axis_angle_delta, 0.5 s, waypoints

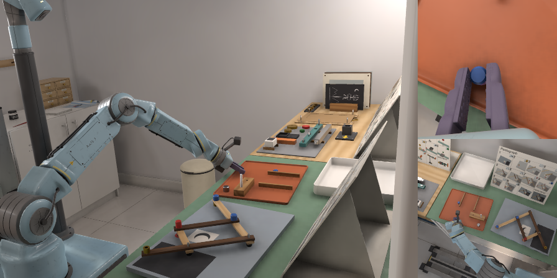R 340 693 21, 66 43 -62, 54 -84 -1, 17. Base. Camera 883 -579 559, -44 85 -28, 89 44 -7

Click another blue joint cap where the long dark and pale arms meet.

position: 2.0 -5.8 6.5; rotation: 0.99 -0.03 0.10 0.1; gripper: 1.0
base: 0.0 0.0 0.0
